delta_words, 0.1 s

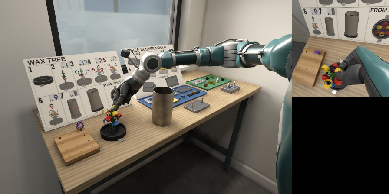R -111 308 589, -32 70 -64, -58 39 71, 0, tips 14 42 124, 16 53 126, 7 45 62, -10 43 56, -22 42 51. Camera 414, 1 41 91, 100 -2 0

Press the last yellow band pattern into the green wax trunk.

R left 2 down 4 near 4t502515494i503486494m500500500r500500500l500500500
